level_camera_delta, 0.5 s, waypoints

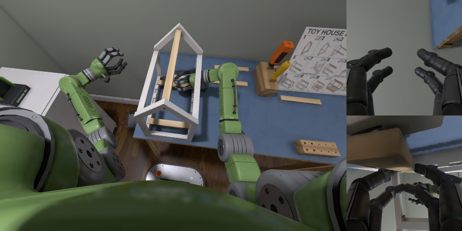R 22 575 481, -81 53 27, -36 -8 -93, 23, tips 17 -17 146, 18 22 146, -18 6 142, -18 -4 142. L -262 493 560, 74 0 67, 0 100 0, 40, tips 18 28 146, 18 -28 146, -18 -28 147, -18 28 147. Base. Camera 644, 0 90 44, 100 0 0

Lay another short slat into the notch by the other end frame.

R501504503500502500485t501532482i499454474m500470479r500529479 L500500501500500500501t500501500i500500500m500500500r500500500 B499500500
